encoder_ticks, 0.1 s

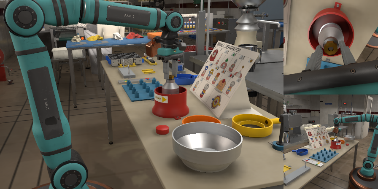R joints 9 -12 111 0 81 -107, 528 -75 156, 0 0 -100, -99 -13 0, 41. Camera -234 -986 445, 53 79 -30, 83 -56 -3
2151,1913,3311,2046,2965,834,41

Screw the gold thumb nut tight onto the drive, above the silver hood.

2152,1913,3310,2048,2966,480,41
